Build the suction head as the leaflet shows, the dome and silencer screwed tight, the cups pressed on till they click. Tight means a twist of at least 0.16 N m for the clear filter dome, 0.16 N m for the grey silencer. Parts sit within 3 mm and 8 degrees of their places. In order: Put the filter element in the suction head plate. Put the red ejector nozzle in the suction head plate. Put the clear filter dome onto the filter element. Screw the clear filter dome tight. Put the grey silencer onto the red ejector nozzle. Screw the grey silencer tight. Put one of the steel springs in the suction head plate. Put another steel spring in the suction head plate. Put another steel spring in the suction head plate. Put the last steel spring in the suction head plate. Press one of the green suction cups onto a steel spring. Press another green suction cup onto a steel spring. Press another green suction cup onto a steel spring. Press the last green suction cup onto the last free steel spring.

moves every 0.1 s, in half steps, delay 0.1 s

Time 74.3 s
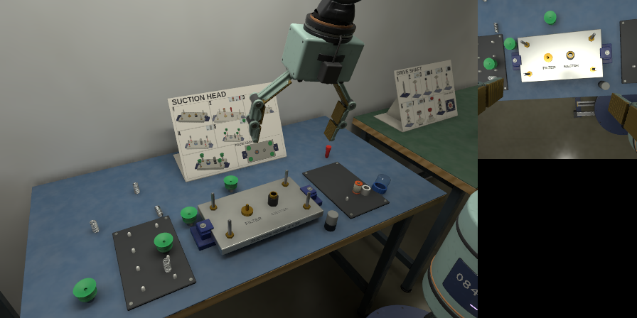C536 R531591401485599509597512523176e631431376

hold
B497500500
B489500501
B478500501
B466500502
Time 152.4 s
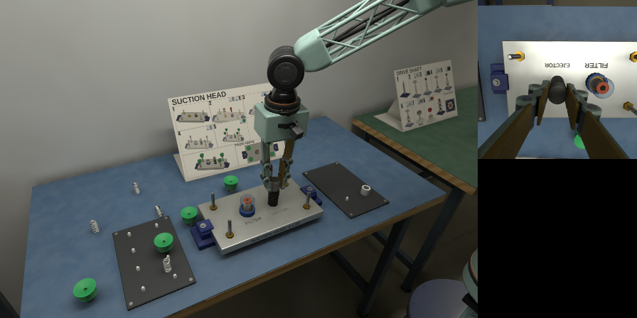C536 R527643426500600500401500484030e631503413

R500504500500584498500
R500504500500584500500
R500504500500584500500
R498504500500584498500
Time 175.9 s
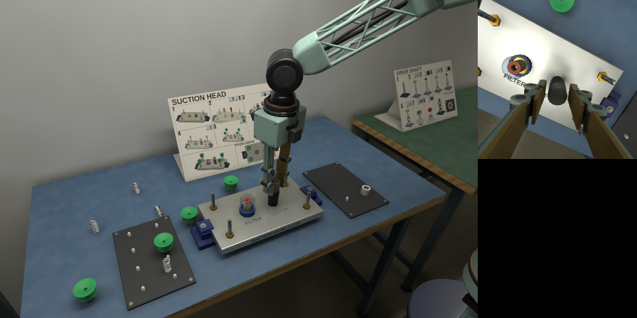C536 R527645426501600500566500575042e630504413

R500500500500456500500
R500500500
hold
hold
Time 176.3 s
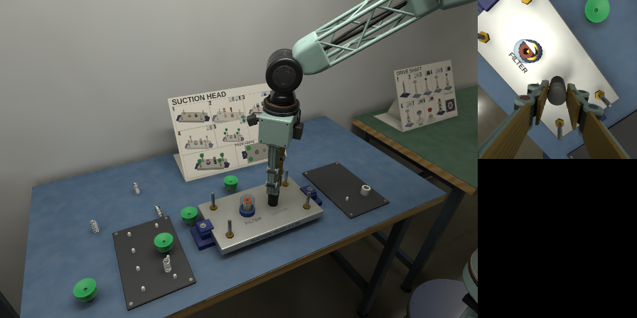C536 R527645426501600500536500593031e630504413

hold
R500500500500500500500
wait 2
R500500500500534500500
R500500500500568500500
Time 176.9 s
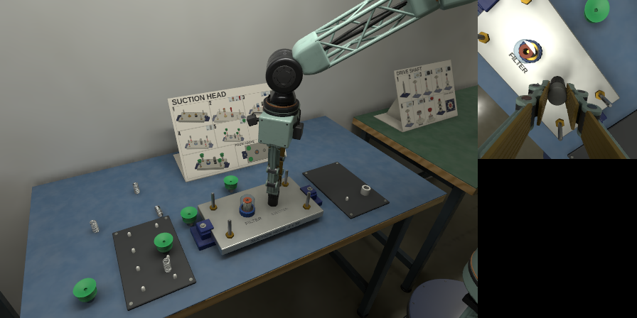C536 R527645426501600500538500593030e630504413

R500500500500582500500
R500500500500582500500
R500500500500582500500
R500500500502584500500
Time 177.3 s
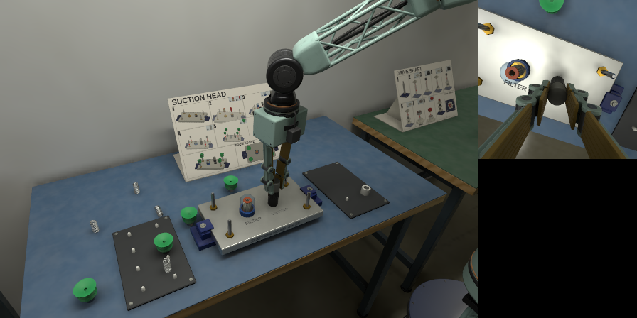C536 R527645426500600499584500555030e630504414

R500500500502584500500
R500500500500582500500
R500500500500582498500
R500500500500582498500
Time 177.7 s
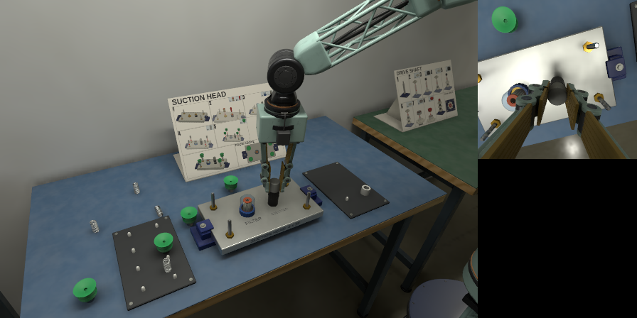C536 R527645426500600500599500489030e630504413

R500500500500576498500
R500500500500564498500
R498498500500556498500
R498498500500556498500
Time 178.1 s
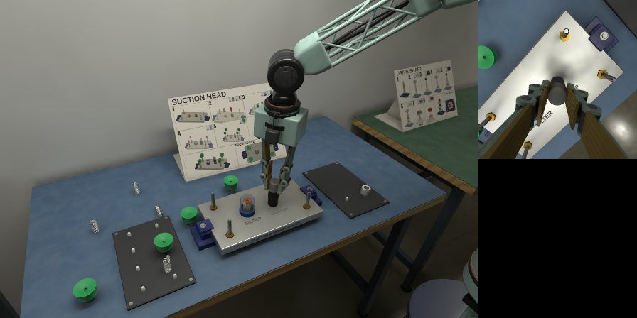C536 R527645426500600500585500447030e630504413

R498498500500556498500
R498500500500558500500
R500500500500558502500
R498500500500556502500
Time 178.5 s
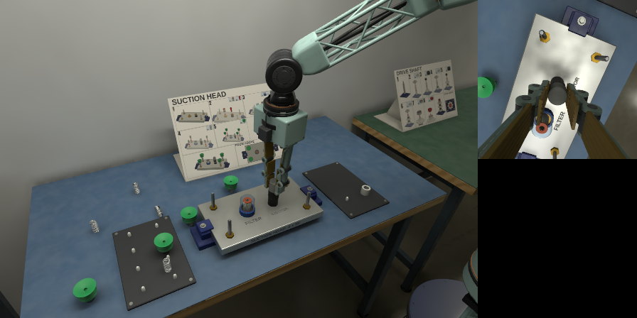C536 R527645426501600500558499419031e630504413

R500500500500542502500
R498500500500522500500
hold
hold
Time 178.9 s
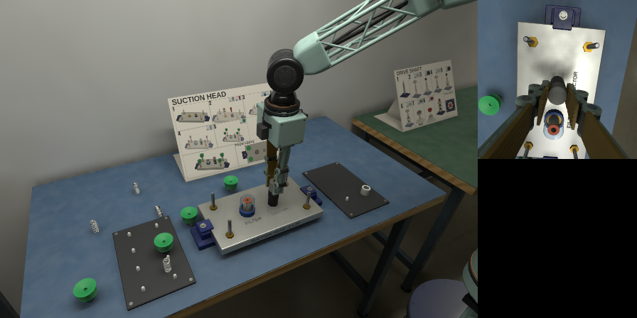C536 R527645426500600500538499407030e630504413

R500500500500516500500
R500500500500530500500
R500500500500536500500
R500500500500536500500
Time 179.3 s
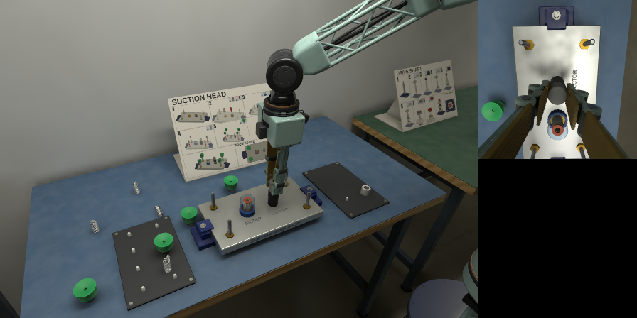C536 R527645426500600500524500403031e630504413

R500500500500524500500
R500500500500512500500
hold
hold
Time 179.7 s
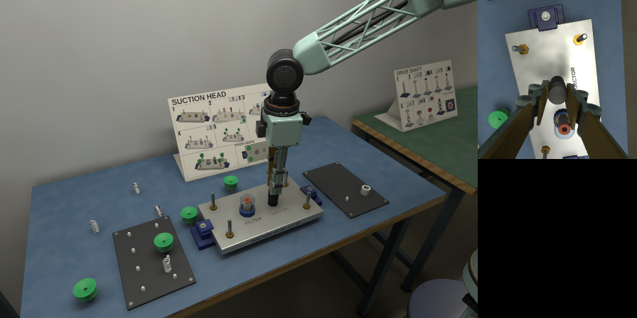C536 R527645426500600500514500401030e630504413

R500500500500516500500
R500500500500530500500
R500500500500536500500
R500500500500536500500
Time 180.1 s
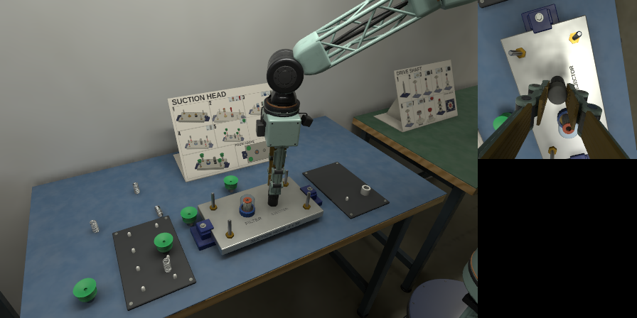C536 R527645426500600500502500400031e630504413

R500500500500524500500
hold
hold
R502500500500504498517
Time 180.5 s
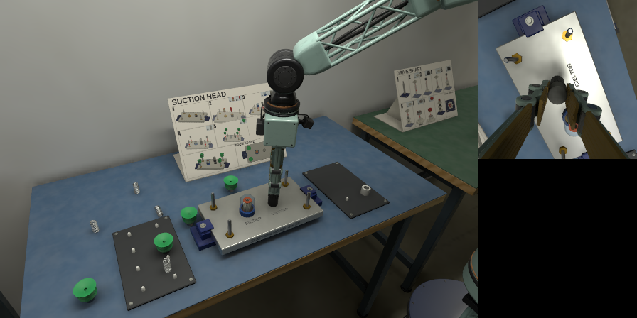C536 R527645426500600500490500401030e630504413

hold
hold
hold
R498496500
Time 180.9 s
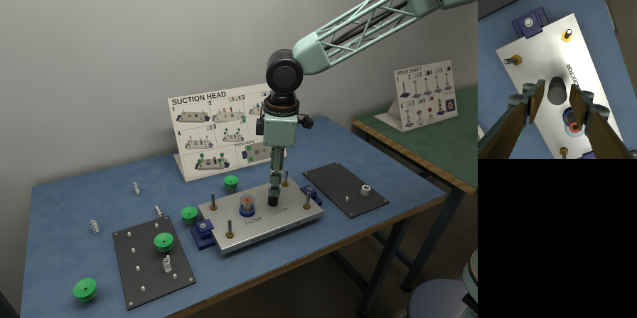C536 R527645426501600500488500401047e630504413

R498478500
R496456501
R484438503500496500500
R464440505499490496500
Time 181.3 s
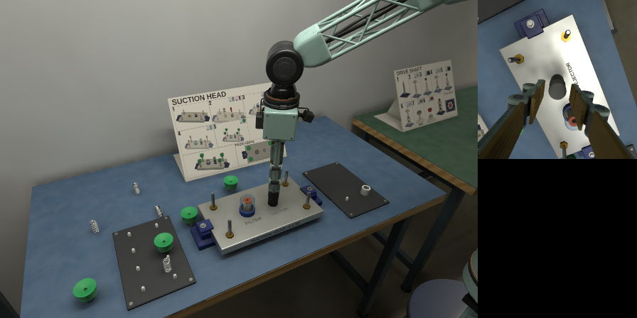C536 R526638426500600500488500401047e631503413

R439464509500474490500
R419492511499460486494
R414512510501448482500
R425518510505442481500
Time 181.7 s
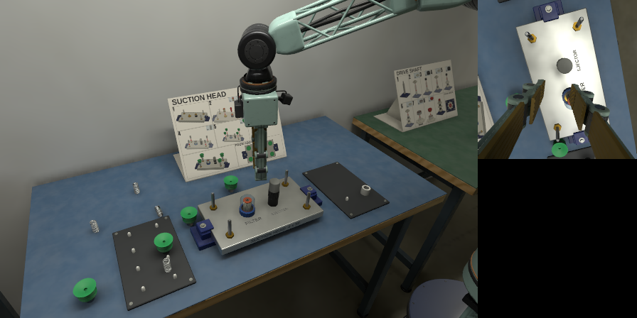C536 R511631428510600501515499401042e616517414

R432520508509440480500
R437520510509440482500
R437522510511438482500
R437520510515438483500
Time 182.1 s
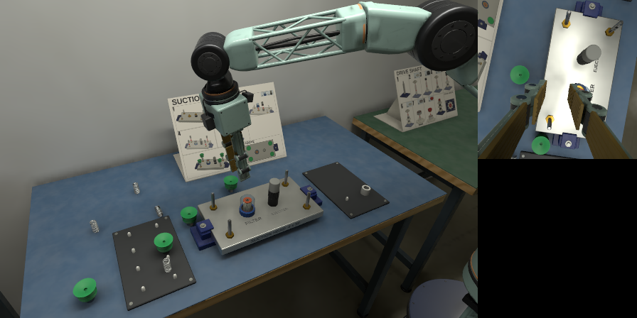C536 R499634430520598510551499414041e602536412

R434522508519440484500
R435520510522440486500
R430522509522438488500
R429522511524438489500
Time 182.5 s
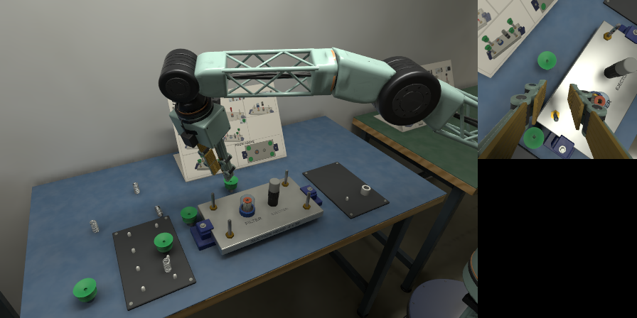C536 R485637432521593529583499444041e587564405

R427522512529440491500
R425520512531440492500
R419520511532440496500
R415516512533440500500
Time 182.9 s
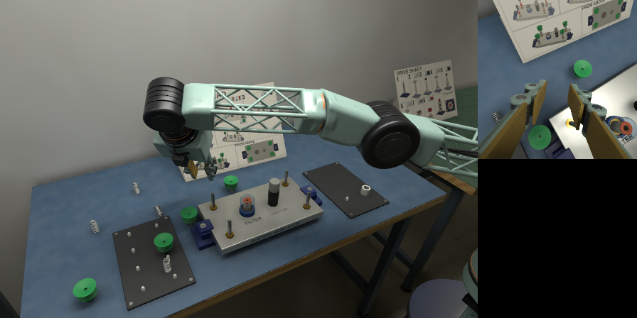C536 R471641434510585551599498483041e579586396

R408518511534440506500
R406518509532438510500
R404518510531438513500
R402518508529436515500
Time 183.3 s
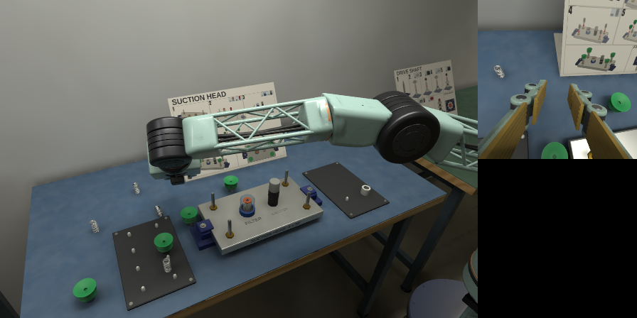C536 R451645438482570569596498528041e583574388

R398522511526438520500
R399524513522440522500
R401534514518450519500
R410544517511462514500
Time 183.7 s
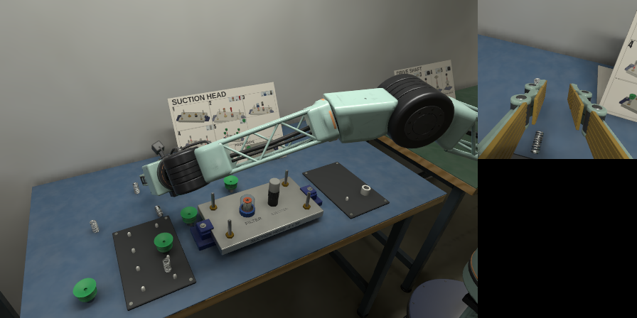C536 R433649440453556568582498558041e585568389

R430544519506476511500
R457536520503486507500
R478522512
hold
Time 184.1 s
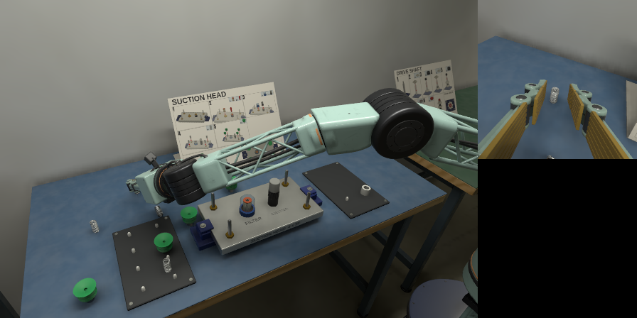C536 R420657444442551564574499568041e582577394

R498502500
hold
hold
hold
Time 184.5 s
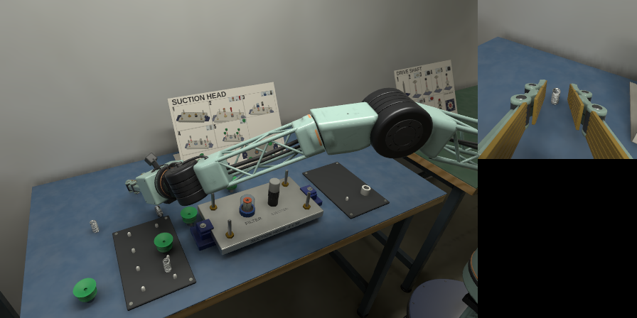C536 R420658444441550563573500569041e582578395

R493512507
R488526514
R483540519
R481538520
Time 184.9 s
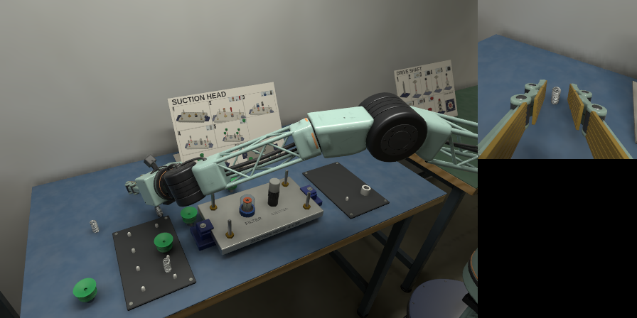C536 R418663446441550563573499569041e580583396

R483532517
R486524513
R493510505
hold
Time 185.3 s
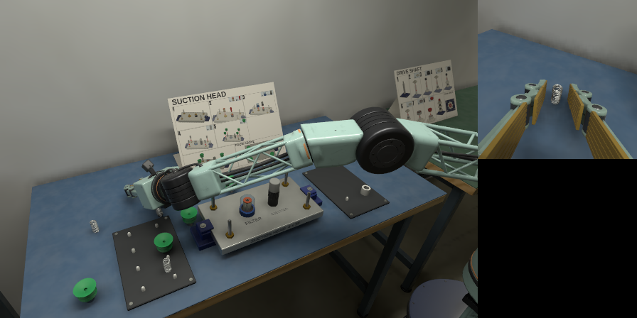C536 R415668449441550563573500569041e578591398

hold
R500498500500500500467
hold
hold
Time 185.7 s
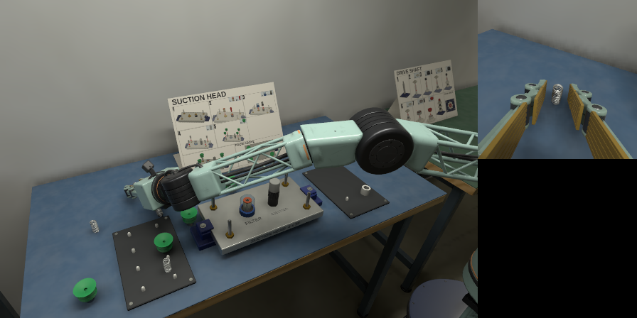C536 R415668449441550563573500569038e578591398

hold
hold
hold
hold
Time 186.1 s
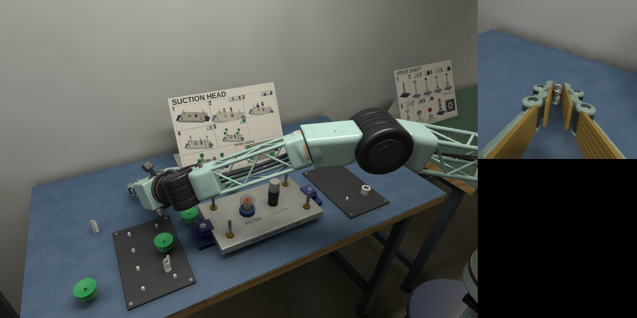C536 R415668449441550563573500569016e578591398

hold
R502478500
R508456501
R533442500498500500500
R557450500
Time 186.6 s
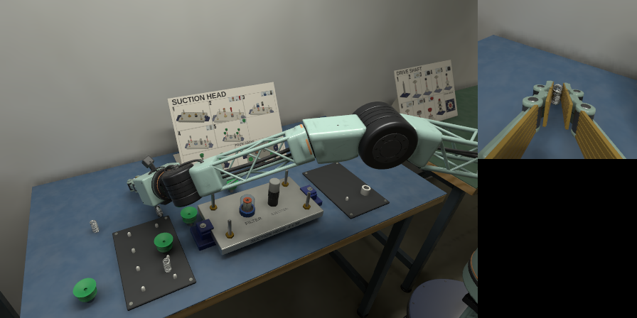C536 R416662449440549563573500569016e579587398

R577454500
R589464500497500494500
R602470501
R608472502
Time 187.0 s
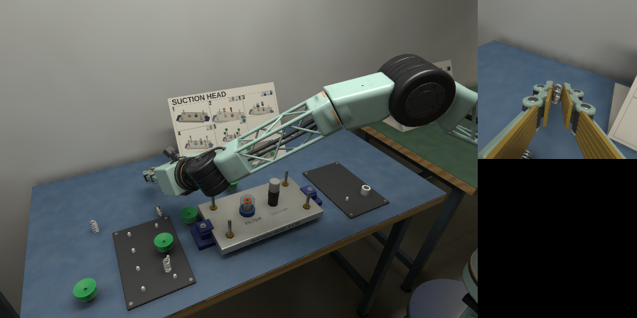C536 R432653448437548561571501571016e588560398

R612474502499504494500
R614476501499504494500
R614476501
R613476503
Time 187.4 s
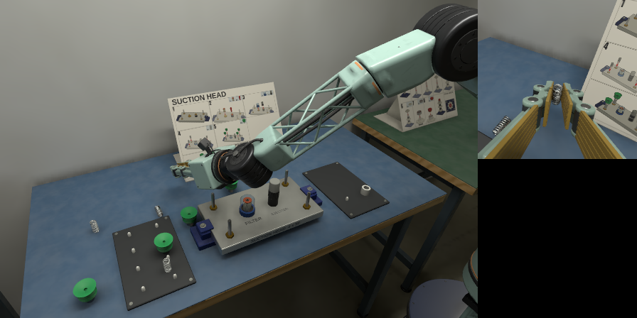C536 R456648448437548560570502572016e601537398

R613478503499504494500
R612478502
R612476502
R610478502499504494500
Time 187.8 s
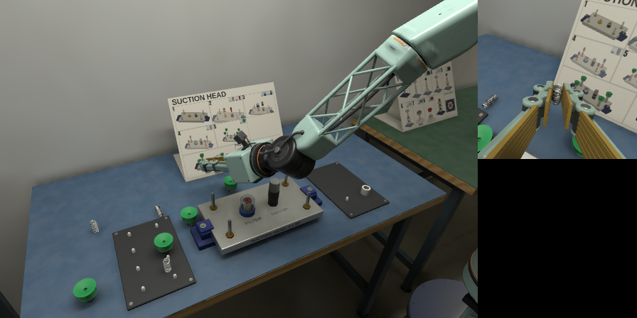C536 R480642447436549560569502572016e615519398

R612478502
R612478502499502496500
R612476502
R611476504
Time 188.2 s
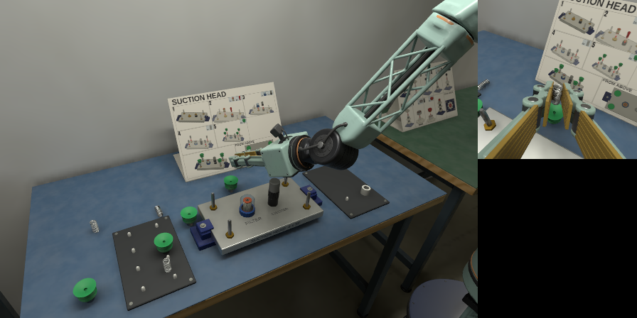C536 R506637447436549559568502573016e632501399

R610478502
R610480502501502496500
R610488502
R604502503
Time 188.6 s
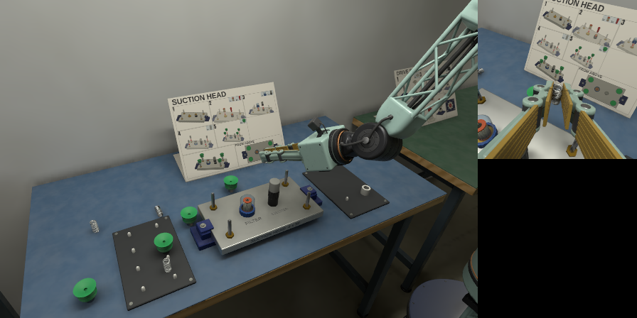C536 R530632446435549558567501574016e647490399

R584522503
R547536501
R516538501
R501524504
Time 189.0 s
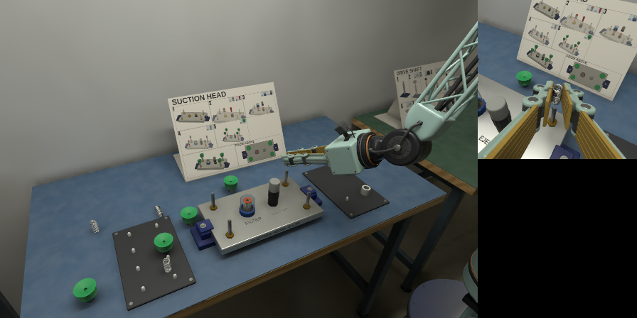C536 R542638446436550559568501573016e647490398

hold
hold
hold
R497506496
